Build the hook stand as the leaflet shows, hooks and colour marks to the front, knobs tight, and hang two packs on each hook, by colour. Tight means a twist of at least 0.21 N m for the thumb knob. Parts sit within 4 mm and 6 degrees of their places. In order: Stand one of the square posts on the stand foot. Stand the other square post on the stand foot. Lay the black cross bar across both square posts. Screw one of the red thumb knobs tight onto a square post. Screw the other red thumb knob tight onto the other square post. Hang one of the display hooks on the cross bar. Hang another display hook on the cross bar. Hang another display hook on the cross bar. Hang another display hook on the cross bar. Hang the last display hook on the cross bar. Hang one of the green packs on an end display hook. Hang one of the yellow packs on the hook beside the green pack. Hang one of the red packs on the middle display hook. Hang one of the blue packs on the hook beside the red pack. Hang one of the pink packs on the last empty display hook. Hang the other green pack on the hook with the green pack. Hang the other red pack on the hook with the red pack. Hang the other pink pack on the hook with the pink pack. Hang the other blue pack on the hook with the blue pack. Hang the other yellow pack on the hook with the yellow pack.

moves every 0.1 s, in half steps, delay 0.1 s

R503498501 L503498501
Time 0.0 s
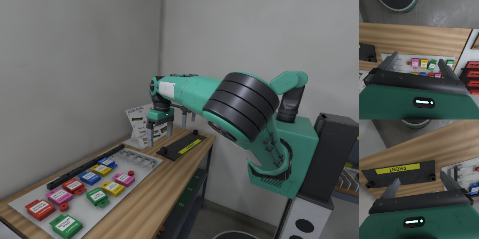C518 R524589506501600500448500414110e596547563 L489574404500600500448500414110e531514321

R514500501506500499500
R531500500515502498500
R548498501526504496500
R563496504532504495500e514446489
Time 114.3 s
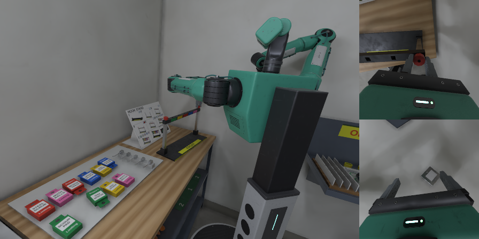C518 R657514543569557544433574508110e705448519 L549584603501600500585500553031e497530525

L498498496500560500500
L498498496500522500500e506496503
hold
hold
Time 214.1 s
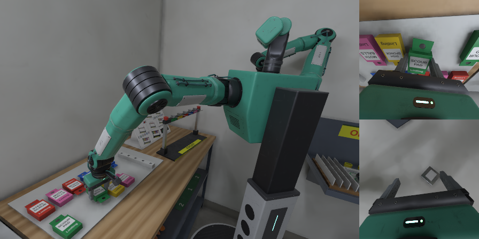C518 R656514543569557544433574508110e705448520 L425638401482597517441503420054e485515356

L507450582519476485500
L512460600525472483500
L520466607526468482500
L528468605527466479500
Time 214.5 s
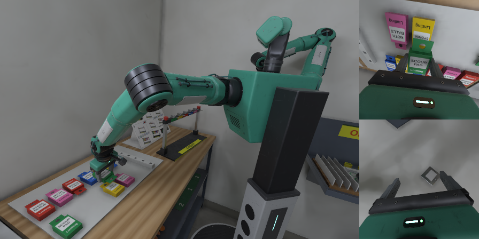C518 R656514543569557544433574508110e705447520 L427629421489595530460523411054e484515357

L536468603529464478500
L547472602532462479500
L556476597532462479500e496516502
L562482592533462476500
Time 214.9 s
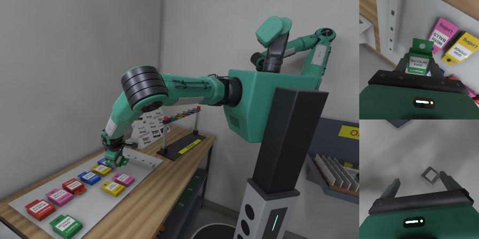C518 R656514543569557544433574508110e705447520 L436624444492587548492547412054e482517359

L567486585533462476500
L569488575530464480500
L564490561525470483500
L559494553523474483500e447456562
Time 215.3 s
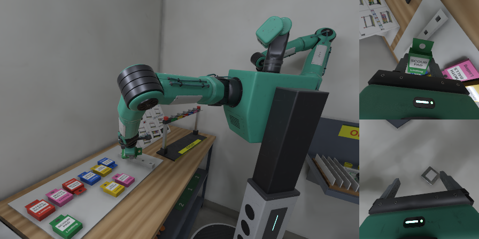C518 R656514543569557544433574508110e705447520 L448622460490578562519563425054e479516361

L567494555526470482500e436458581
L580496557530464480500
L589496557532462479500
L589496553531462477500e444540579
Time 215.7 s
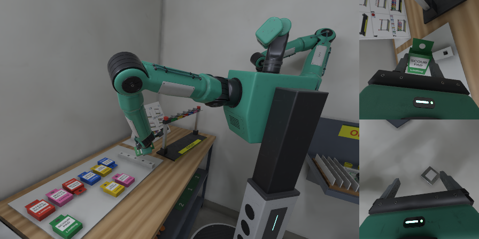C518 R656514543569557544433574508110e705448520 L465622474482564575548572450054e463511379

L590494550531462477500e432548612
L590496547531462477500e434568636
L589496544532460479500e443592645
L588492542532460479500e463614641
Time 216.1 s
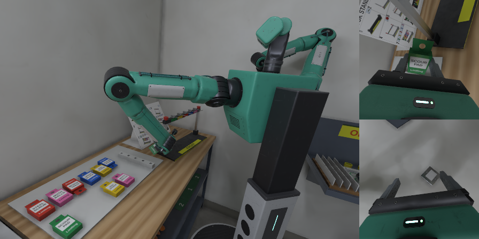C518 R656514543569557544433574508110e705447520 L482621484471551581568570480054e452519399

L586486539532460479500e485628630
L583484533534460478500e507638621
L576478533534460478500e525636604
L570474535532460479500e539632579
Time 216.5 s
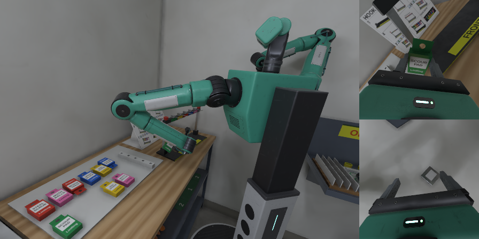C518 R656514543569557544433574508110e705448520 L502618494452536580580555523054e449554432

L562470533531460477500e550624553
L555464532531462477500e559618526
L548460531530464480500e567618485
L535454529528466481500e580616449
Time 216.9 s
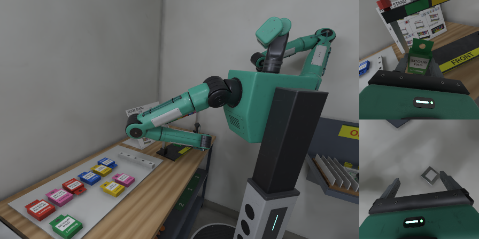C518 R656514543569557544433574508110e705448520 L513612501437529572577536553054e457574439

L524448528527468483500e589608442
L515438533529468482500e601602456
L508432537529468482500e605592476
L501442529522474486500e586568496
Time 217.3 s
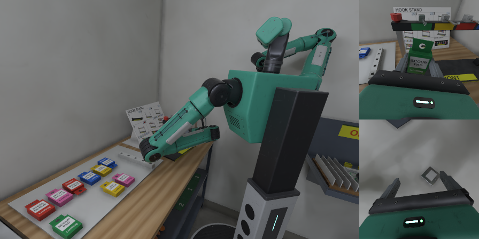C518 R656514543569557544433574508110e705448520 L517601508424526559563512577054e477598430

L500460518516482492500e559542505
L500478509e528520506
hold
hold
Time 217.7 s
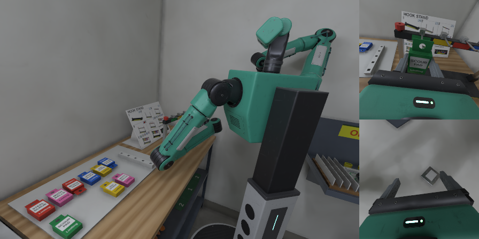C518 R656514543569557544433574508110e705448520 L517594511419525552555501584054e491609430

L501498497502500499500
hold
hold
L490496507
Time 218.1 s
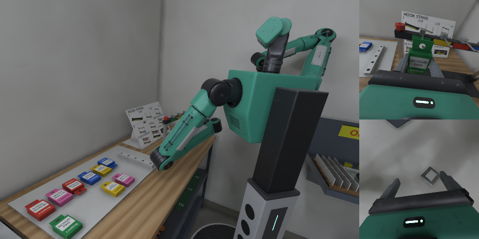C518 R656514543569557544433574508110e705448520 L517594511419525553555501584054e491609430

L480494513501502502500e494494489
L478496514e497496481
L480500513503502501500e498496483
L481504512e499498485
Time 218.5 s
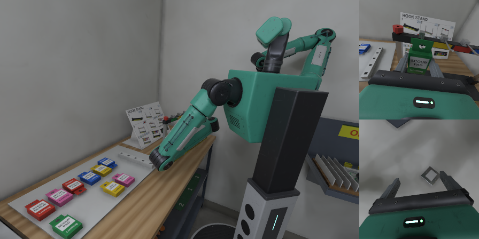C518 R656514543569557544433574508110e705447520 L512593515419524554555500583054e490608427

L483506511e502500486
L481506512e502500487
L480504513e503500489
L478502514e509504486
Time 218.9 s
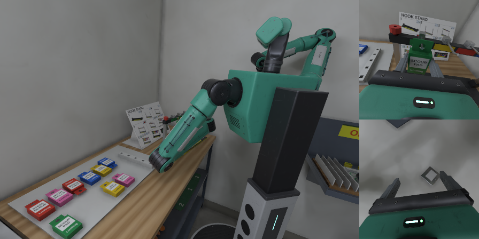C518 R656514543569557544433574508110e705447520 L508595517419524554556500583054e490608424

L476500515e516508483
L480502513e515506485
L484502508e511504490
L491502505e506502495
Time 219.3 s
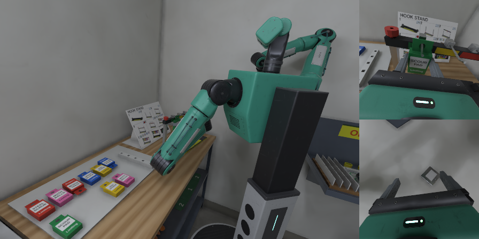C518 R656514543569557544433574508110e705448520 L503596521419524554555500583054e493609420

hold
L501498497
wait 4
L501500497
hold
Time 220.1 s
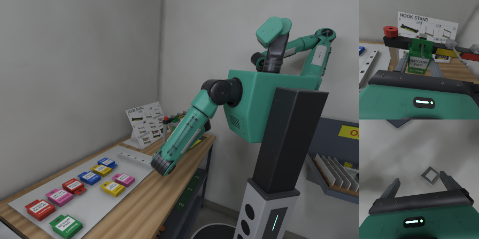C518 R656514543569557544433574508110e705447520 L503596521419524554556500583054e493609420

hold
hold
L501498497500500500510
hold
hold
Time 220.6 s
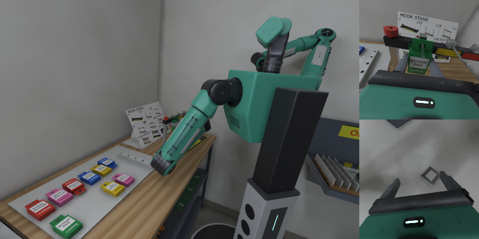C518 R656514543569557544433574508110e705447520 L503596521419524554556500583057e493609420

hold
L510498493e515508494
L525498483e540520481
L538502469498502501500e548520470
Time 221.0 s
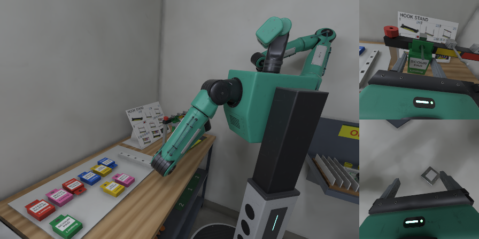C518 R656514543569557544433574508110e705447520 L504596520419524554556500583064e497611418

L545510461496504505500e532508465
L535528459489512508500e496486457
L510554463476524515500e449456446
L487570466467532519500e417430442
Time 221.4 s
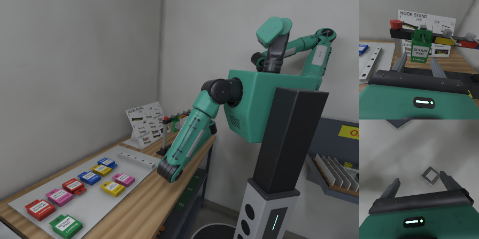C518 R657514543569557544433574508110e705448520 L512600512422525558561508579064e497608408

L476574463462536522500e403412449
L471566459459538521500
L470558455459540521500
L465550451462538522500
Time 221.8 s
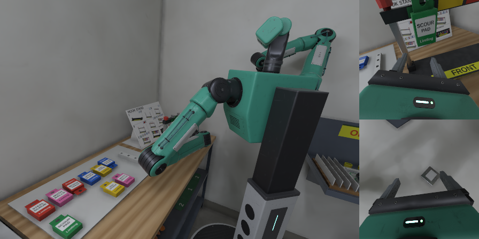C518 R656514543569557544433574508110e705447520 L507616504436532569576539552064e476586398

L460544446460538523500
L457536444459538521500
L454528443461538520500
L451522437460538523500
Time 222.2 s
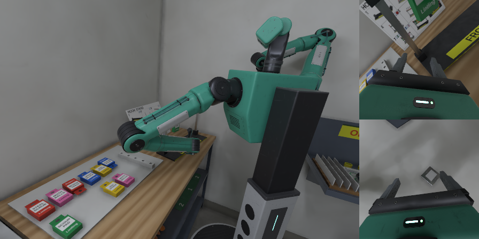C518 R656514543569557544433574508110e705447520 L498625492451545575578561514064e457557400

L448516435460538523500
L446510431460538523500
L442506429460538523500
L439504426460538523500
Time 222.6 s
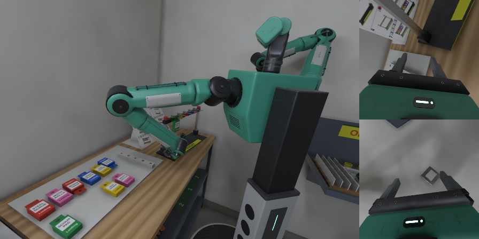C518 R656514543569557544433574508110e705447520 L486629477464560571564571472064e447525414

L435502423460538523500e495382573
L434500422460538523500e504398568
L433498420460538523500
L433498415460538523500
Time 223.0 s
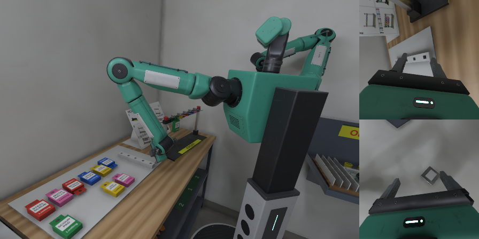C518 R656514543569557544433574508110e705447520 L474630462472573562543567440064e446507426

L430498415460538523500
L430502415460538523500
L430506415460538523500e507486548
L432510414460538523500e503500541
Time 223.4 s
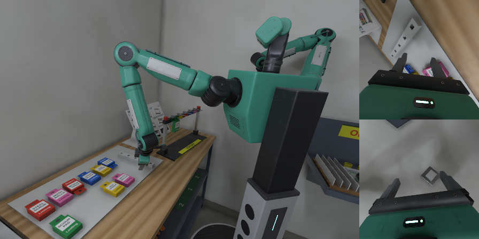C518 R656514543569557544433574508110e705447520 L457630441475587543506546411064e449495441

L433514415462538522500e500512530
L434520417463536524500e495520507
L438526420463534524500e492520477
L451528433469530518500e491522471
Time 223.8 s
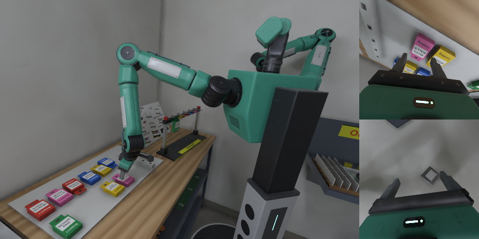C518 R656514543569557544433574508110e705447520 L444633425471592527477521405064e448497444

L468522451478522514500e492522481
L482514471486512507500e495514487
L494504489493504504500e499504494
hold
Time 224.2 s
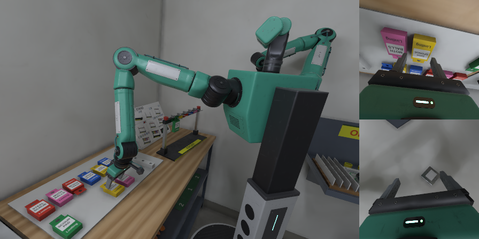C518 R656514543569557544433574508110e705447520 L436639413465592516460500409064e447501439

hold
hold
hold
hold
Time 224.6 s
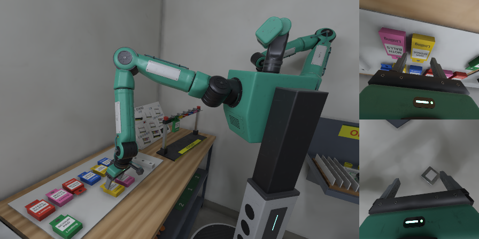C518 R656514543569557544433574508110e705448520 L436639413465592515460499408064e447501439

L501502497
L503508496
L503510496
L501508497503500501500
